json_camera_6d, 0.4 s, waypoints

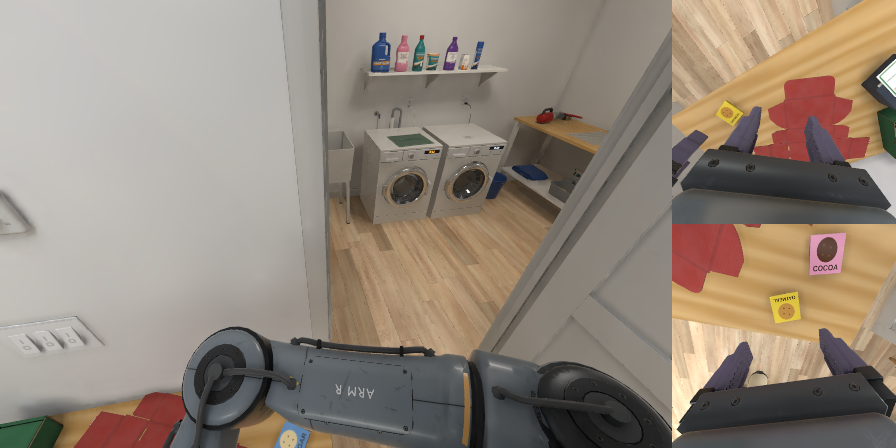R -201 640 356, 0 80 60, 85 -32 42, 94. L -433 618 286, 0 80 61, -88 -28 37, 62. Base. Head -63 37. Camera 933, 0 -80 -61
{"right": {"position": [-0.201, 0.640, 0.356], "rotation": [-0.527, -0.513, 0.678, 0.850, -0.317, 0.420], "gripper": 0.094}, "left": {"position": [-0.433, 0.618, 0.286], "rotation": [-0.469, 0.535, -0.703, -0.883, -0.284, 0.373], "gripper": 0.062}, "base": [0.000, 0.000, 0.000], "head": [-1.096, 0.651]}

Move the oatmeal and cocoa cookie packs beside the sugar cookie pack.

{"right": {"position": [-0.200, 0.670, 0.378], "rotation": [-0.527, -0.513, 0.678, 0.850, -0.318, 0.420], "gripper": 0.094}, "left": {"position": [-0.433, 0.647, 0.308], "rotation": [-0.469, 0.534, -0.703, -0.883, -0.284, 0.374], "gripper": 0.062}, "base": [0.000, 0.000, 0.000], "head": [-1.096, 0.651]}
